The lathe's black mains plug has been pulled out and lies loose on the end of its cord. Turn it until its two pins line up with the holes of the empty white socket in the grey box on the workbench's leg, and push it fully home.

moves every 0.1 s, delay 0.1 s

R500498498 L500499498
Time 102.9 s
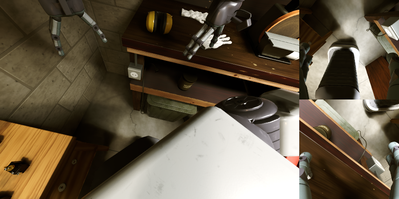C562 R555560336500600500416500445126t500425646i512574647m488574647e623503271 L445564332500600500584500555126t500575645i512426647m488426647e419488240

R496501497500501501500t500506500i500494500m500494500
R490506496499504502500t500512500i500489500m500489500
R481512494498507504500t500511500i500489500m500489500
R472518493497510506500t500509499i500490499m500490499
R464523490496512508500t500507500i500489500m500489500
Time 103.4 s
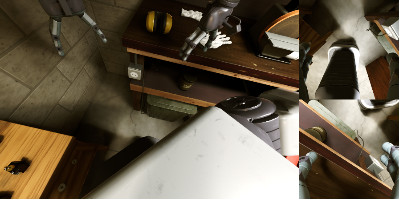C562 R549564335495600498412495452108t500437646i512562647m488562647e623502273 L445564332500600500584500555126t500575645i512426647m488426647e419488240

R460527488496514509500t500506500i500489500m500489500
R458530487495516511500t500506500i500488500m500488500
R457531487495517512500t500506500i500489500m500489500
R459532487496517512500t500507500i500489500m500489500
R460533486496518513500t500508500i500488500m500488500
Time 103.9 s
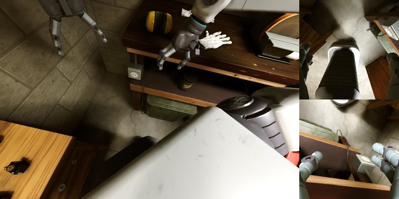C562 R526580329476597493405475480082t500446646i512545647m488545647e620504285 L445564332500600500584500555126t500575645i512426647m488426647e419488240

R461535485495519515500t500509500i500495500m500495500
R464536486496519516500t500509500i500495500m500495500
R467539486496521518500t500509500
R473540488496521519500t500504500i500499500m500499500
R481540491496521520500t500510498i500489498m500489498
